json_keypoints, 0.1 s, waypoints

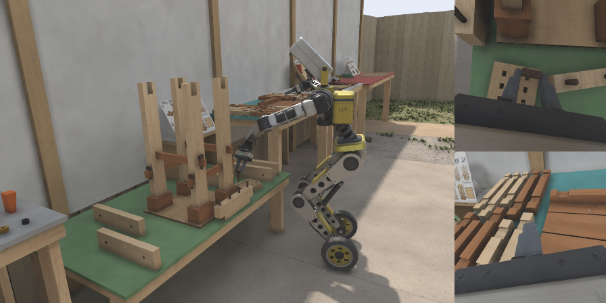R 386 -739 482, 92 12 -37, 13 -99 2, 0. L 525 160 129, 21 51 -83, 90 -43 -3, 31. Base. Camera -104 2093 846, 33 -90 -28, -94 -32 -5
{"right": {"points": [275.0, -753.2, 526.6, 384.3, -729.5, 482.0, 386.9, -749.3, 482.3]}, "left": {"points": [499.2, 98.6, 229.0, 547.7, 149.2, 128.3, 501.8, 171.0, 130.0]}, "base": [0.0, 0.0, 0.000]}

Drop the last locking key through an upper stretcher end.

{"right": {"points": [275.1, -753.2, 527.3, 384.2, -729.3, 482.2, 386.8, -749.3, 482.5]}, "left": {"points": [501.9, 103.8, 250.9, 533.1, 159.1, 148.6, 515.5, 168.5, 150.3]}, "base": [-0.7, -0.1, 0.000]}
